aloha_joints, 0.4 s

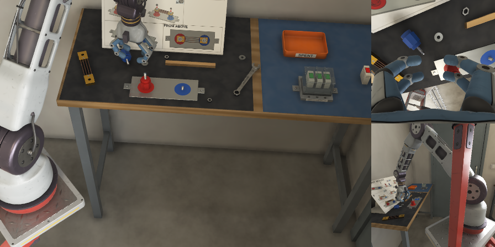R joints -24 38 103 -1 39 84, 772 228 923, 0 -1 -100, 51 -86 1, 39, tips 19 -28 130, 18 27 131, -18 27 131, -18 -27 131. Torso joints 452. Base. Camera 115 -784 2095, 41 46 -78, 77 -63 3
[-0.423, 0.662, 1.798, -0.010, 0.686, 1.469, 0.31, 0.019, -0.028, 0.130, 0.018, 0.027, 0.131, -0.018, 0.027, 0.131, -0.018, -0.027, 0.131, 0.452, 0.000, 0.000, 0.000]

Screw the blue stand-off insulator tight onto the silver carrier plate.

[-0.510, 0.766, 1.668, -0.003, 0.710, 0.986, 0.31, 0.019, -0.028, 0.130, 0.018, 0.027, 0.130, -0.018, 0.027, 0.131, -0.018, -0.027, 0.130, 0.452, 0.000, 0.000, 0.000]
